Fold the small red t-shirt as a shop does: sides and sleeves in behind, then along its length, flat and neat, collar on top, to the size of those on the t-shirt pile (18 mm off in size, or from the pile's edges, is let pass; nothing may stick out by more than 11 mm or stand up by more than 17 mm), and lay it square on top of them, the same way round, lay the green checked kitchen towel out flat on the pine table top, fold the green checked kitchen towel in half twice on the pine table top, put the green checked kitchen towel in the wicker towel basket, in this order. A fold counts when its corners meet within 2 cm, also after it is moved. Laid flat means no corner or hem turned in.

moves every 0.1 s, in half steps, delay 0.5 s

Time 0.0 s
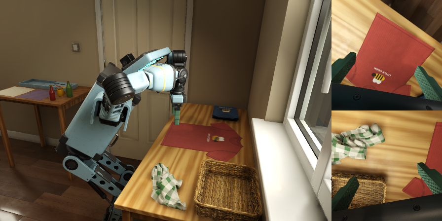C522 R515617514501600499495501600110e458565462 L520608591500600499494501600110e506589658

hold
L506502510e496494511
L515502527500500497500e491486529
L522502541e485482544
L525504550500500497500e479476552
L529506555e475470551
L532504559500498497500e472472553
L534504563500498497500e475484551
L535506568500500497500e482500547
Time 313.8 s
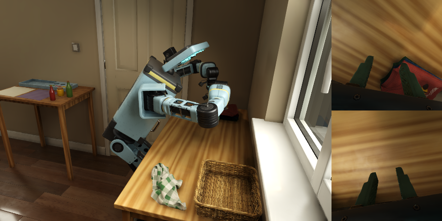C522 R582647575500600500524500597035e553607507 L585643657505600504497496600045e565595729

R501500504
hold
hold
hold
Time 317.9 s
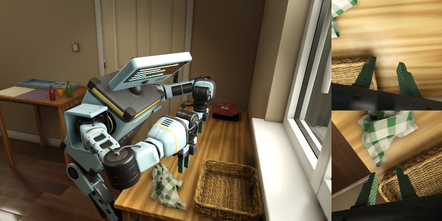C522 R519647449500600500557500582035e467607397 L543641520500600500557500582040e559596595

hold
hold
hold
hold
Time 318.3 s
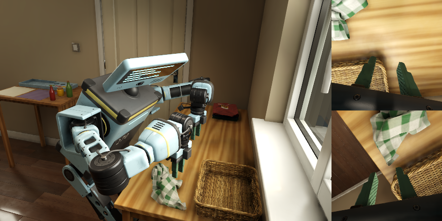C522 R515647443500600500559500581035e461607392 L540641514500600500559500581040e557596589

hold
L492510491494500505500
L487520482485498510497
L482528476482498513500
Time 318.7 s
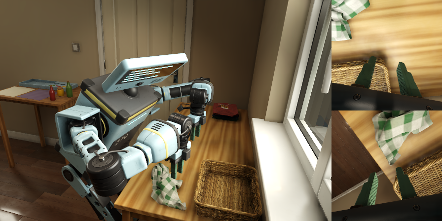C522 R515647443500600500559500581035e461607391 L540641514500600500559500581040e557596588

L479530473481500514500
L480534470479500513500
L477536467478498514500
L474538467479498515500
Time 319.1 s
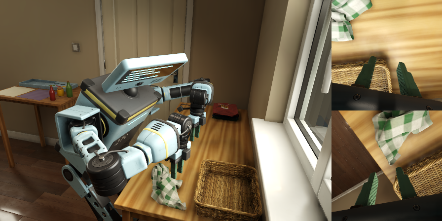C522 R514647443500600500559500581035e461607391 L539643512496600495558506581037e557599589

L473540465479498515497
L474540464478498514500
L473538465476498515496e497540508
L474536467479500515500
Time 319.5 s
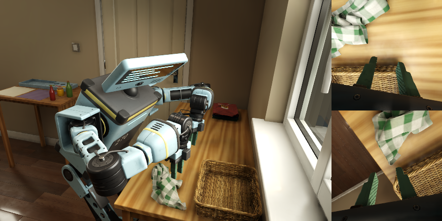C522 R514647443500600500559500581035e461607391 L533652504485596478555527579037e558607591

L477534470479500515500
L478532471479498515500
L479530473479498513497
L482524476482498513500
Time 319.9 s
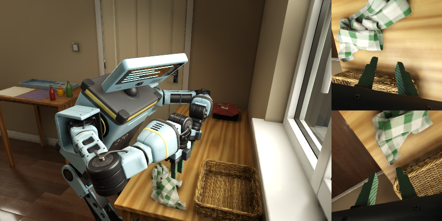C522 R514647443500600500559500581035e461607391 L528660497476590464551544574033e558617592

L486518481485498510500
L492510488490500506500
hold
hold
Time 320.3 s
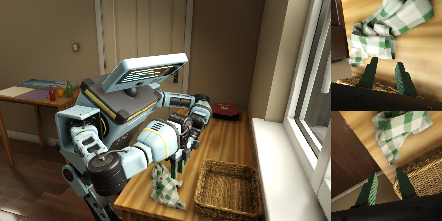C522 R514647443500600500559500581035e461607391 L523668490466579449544561565030e556626593

hold
L496504498494500505500
L493508495487502509500
L492510494484502512500
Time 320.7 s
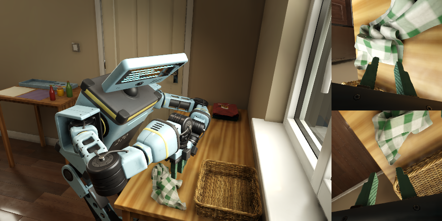C522 R514647443500600500559500581035e461607391 L521670488463574444541567562030e555631594

L492512494481502514500
L489512494481502514500
L489512494484502512500
L491512492488502508500
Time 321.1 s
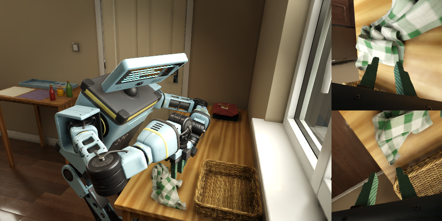C522 R514647443500600500559500581035e461607391 L521671488460570441539571558030e554633596

L492512494491500505500e494514502
L491512492494500502500e497508497
L491510489
L490510488
